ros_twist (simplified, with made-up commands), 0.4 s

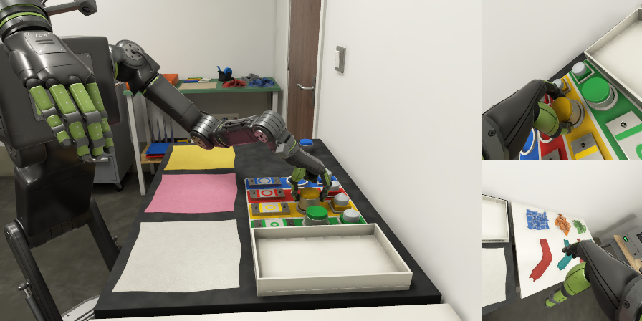R 528 -172 350, 0 0 -100, 100 0 0, 96, tips 15 -12 123, 21 106 124, 4 106 125, -13 107 122, -28 104 102. L 597 364 51, 2 2 -100, -75 -66 -3, 49, tips 15 -14 124, 24 -78 125, 6 -77 125, -10 -43 56, -22 -42 51. Base. Camera 978 -369 494, -60 70 -38, 77 64 -2

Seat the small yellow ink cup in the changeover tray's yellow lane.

right_twist: {linear: {x: 0.000, y: 0.000, z: 0.000}, angular: {x: 0.00, y: 0.00, z: 0.00}}
right_gripper: {position: 0.096}
right_thumb: {thumb_x: 0.000, thumb_y: 0.000, thumb_z: 0.000}
right_index: {index_x: 0.000, index_y: 0.000, index_z: 0.000}
right_middle: {middle_x: 0.000, middle_y: 0.000, middle_z: 0.000}
right_ring: {ring_x: 0.000, ring_y: 0.000, ring_z: 0.000}
right_little: {little_x: 0.000, little_y: 0.000, little_z: 0.000}
left_twist: {linear: {x: -0.001, y: 0.000, z: -0.013}, angular: {x: 0.00, y: 0.00, z: 0.00}}
left_gripper: {position: 0.034}
left_thumb: {thumb_x: 0.000, thumb_y: 0.000, thumb_z: 0.000}
left_index: {index_x: 0.000, index_y: 0.000, index_z: 0.000}
left_middle: {middle_x: 0.000, middle_y: 0.000, middle_z: 0.000}
left_ring: {ring_x: 0.000, ring_y: 0.000, ring_z: 0.000}
left_little: {little_x: 0.000, little_y: 0.000, little_z: 0.000}
cmd_vel: {linear: {x: 0.000, y: 0.000}, angular: {z: 0.000}}
